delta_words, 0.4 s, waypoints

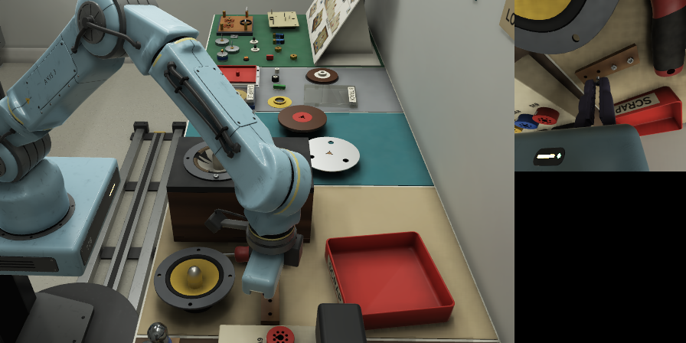R 17 593 517, 0 100 -1, 26 0 96, 7. Base. Camera 641, 0 60 80, 100 1 0

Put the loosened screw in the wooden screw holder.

R down 7 tipaway 0 close 2 B500500500
